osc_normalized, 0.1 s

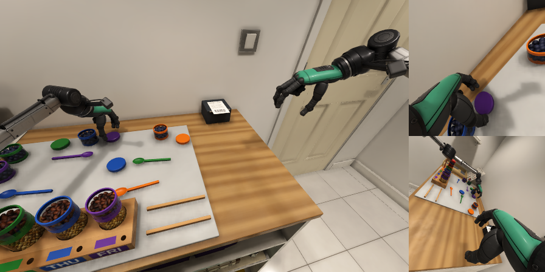R 497 -388 214, 9 24 -97, 36 90 25, 69, tips 15 5 124, 24 89 125, 6 89 126, -10 40 66, -21 40 59. L 726 204 44, -1 1 -100, -97 26 1, 67, tips 15 -6 124, 24 -88 125, 6 -88 125, -10 -40 66, -21 -39 60. Base. Head -14 31. Camera 147 -22 438, 75 -21 -62, -24 -97 3

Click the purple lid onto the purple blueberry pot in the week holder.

[0.000, 0.000, 0.000, 0.000, 0.000, 0.000, -0.44, 0.000, 0.000, 0.000, 0.000, 0.000, 0.000, 0.000, 0.000, 0.000, 0.000, 0.000, 0.000, 0.000, 0.000, 0.000, -0.003, 0.002, -0.027, 0.000, 0.000, 0.000, -0.40, 0.000, 0.000, 0.000, 0.000, 0.000, 0.000, 0.000, 0.000, 0.000, 0.000, 0.000, 0.000, 0.000, 0.000, 0.000, 0.000, 0.000, 0.000, 0.000, 0.000]
